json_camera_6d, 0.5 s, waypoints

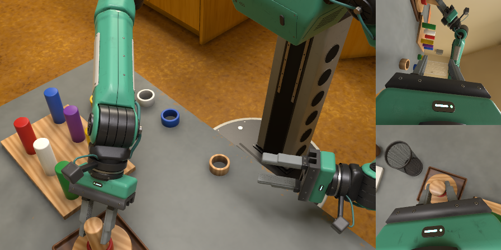R -173 201 753, -21 95 23, -94 -26 23, 34. L 155 88 802, -98 -15 14, 0 -69 -73, 55. Camera 791, 0 -68 -73
{"right": {"position": [-0.173, 0.201, 0.753], "rotation": [-0.282, 0.165, -0.945, -0.937, -0.259, 0.235], "gripper": 0.034}, "left": {"position": [0.155, 0.088, 0.802], "rotation": [-0.202, 0.713, -0.671, -0.001, -0.685, -0.728], "gripper": 0.055}}

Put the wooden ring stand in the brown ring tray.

{"right": {"position": [-0.173, 0.209, 0.762], "rotation": [-0.282, 0.164, -0.945, -0.937, -0.260, 0.235], "gripper": 0.024}, "left": {"position": [0.155, 0.088, 0.802], "rotation": [-0.202, 0.713, -0.671, 0.000, -0.685, -0.728], "gripper": 0.055}}
